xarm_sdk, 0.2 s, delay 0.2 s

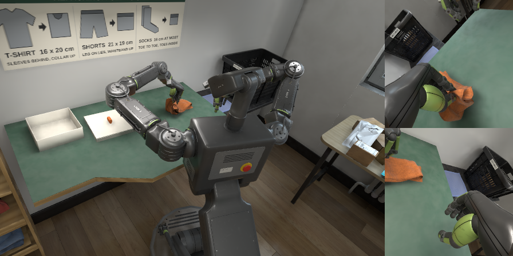R 385 -122 123, -1 -1 -100, 94 -34 0, 35, tips 15 22 125, 21 72 126, 4 72 125, -12 73 121, -27 74 110. L 513 62 87, 0 0 -100, -13 99 0, 0, tips 16 -40 124, 22 -54 127, 1 -50 126, -12 -47 122, -27 -49 109. Base. Camera -576 443 820, 71 -34 -61, -31 -94 16
right.set_servo_cartesian([385.1, -122.5, 123.2, -179.8, 0.6, 70.3])
right.set_gripper_position(313)
right.move_thumb(15.2, 21.5, 124.6)
right.move_index(20.6, 71.7, 125.5)
right.move_middle(4.0, 72.1, 125.0)
right.move_ring(-12.4, 72.6, 121.3)
right.move_little(-27.5, 74.4, 109.6)
left.set_servo_cartesian([512.6, 61.9, 86.7, 179.8, 0.0, -172.6])
left.set_gripper_position(0)
left.move_thumb(16.0, -40.3, 123.7)
left.move_index(22.3, -53.6, 126.7)
left.move_middle(1.4, -50.3, 125.8)
left.move_ring(-12.0, -47.1, 121.7)
left.move_little(-27.1, -49.2, 109.4)
base.move(0.0, 0.0, 0.0)

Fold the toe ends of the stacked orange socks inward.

right.set_servo_cartesian([385.0, -122.4, 123.3, -179.9, 0.7, 70.2])
right.set_gripper_position(314)
right.move_thumb(15.2, 22.2, 124.3)
right.move_index(20.6, 71.9, 125.5)
right.move_middle(4.1, 71.8, 125.6)
right.move_ring(-12.4, 72.4, 121.3)
right.move_little(-27.4, 74.6, 109.6)
left.set_servo_cartesian([494.8, 107.1, 42.0, 179.6, -0.1, -172.6])
left.move_thumb(21.0, -77.3, 102.7)
left.move_index(18.0, -27.3, 113.9)
left.move_middle(5.1, -38.7, 119.0)
left.move_ring(-12.0, -47.3, 121.7)
left.move_little(-27.0, -49.2, 109.4)
